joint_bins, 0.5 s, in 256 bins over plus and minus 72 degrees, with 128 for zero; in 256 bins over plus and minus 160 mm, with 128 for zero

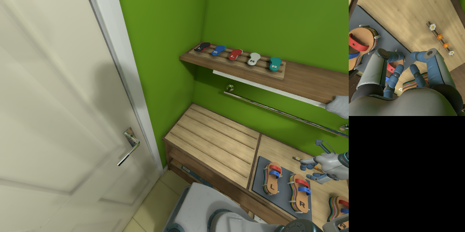R joints 64 -44 24 101 -1 53 74, 514 -279 868, 3 0 -100, -4 -100 0, 30, tips 0 -25 158, 25 0 158, 0 25 158, -25 0 157. Torso joints 529. Base. Camera 4 205 1497, 53 35 -77, 55 -83 0

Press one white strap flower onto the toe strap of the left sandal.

121 132 157 91 126 132 68 48 128 128 128 128 128 128 128 128 128 128 128 128 128 128 128 128
